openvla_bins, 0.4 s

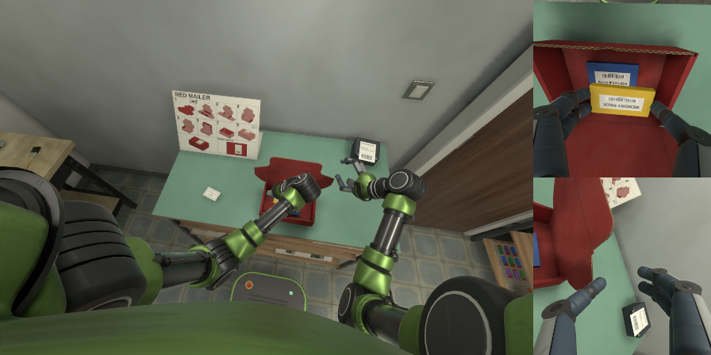R 279 -27 788, -36 -49 79, 32 -86 -39, 43, tips 0 -31 146, 12 29 147, -12 30 147. L 71 89 897, 7 31 95, -97 -18 13, 80, tips 0 48 145, 12 -49 146, -12 -49 147. Base. Camera 935, 0 -49 -87

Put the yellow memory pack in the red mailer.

128 128 128 128 128 128 87 128 128 128 128 128 128 128 128 128 138 145 168 113 115 126 132 128 128 128 128 128 128 128 128 128 128 128 128
